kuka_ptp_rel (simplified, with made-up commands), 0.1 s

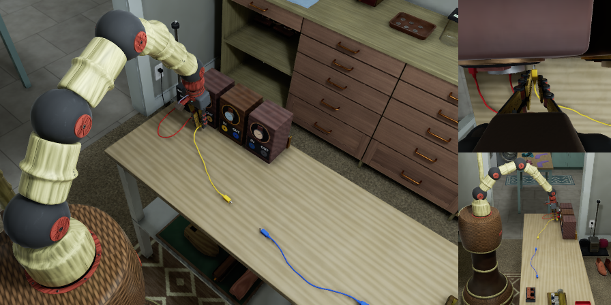R joints -31 41 22 77 -4 31 18, 627 352 58, 15 4 -99, 28 -96 0, 13. Torso joints 316. Base. Camera 88 -568 1127, 39 52 -76, 83 -55 4

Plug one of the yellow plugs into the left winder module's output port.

PTP_REL {A1 0.05, A2 0.63, A3 -0.36, A4 -0.83, A5 0.08, A6 0.56, A7 -0.13}
GRIP(0.3)
